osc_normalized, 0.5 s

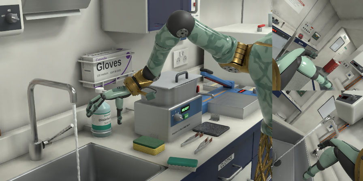R 329 -490 1032, 22 -27 -94, 71 -61 34, 81, tips 13 -10 103, 18 89 104, 3 90 105. L 452 106 1247, 5 -100 -5, -100 -5 5, 81, tips 13 10 103, 18 -89 104, 3 -89 105. Camera 1131 282 1422, -75 -60 -27, -62 78 -2

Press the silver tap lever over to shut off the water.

[0.218, -0.089, -0.339, -0.112, -0.190, -0.446, -1.00, 0.000, 0.000, 0.000, 0.000, 0.000, 0.000, 0.000, 0.000, 0.000, 0.002, 0.009, -0.001, 0.000, 0.000, 0.000, -1.00, 0.000, 0.000, 0.000, 0.000, 0.000, 0.000, 0.000, 0.000, 0.000]
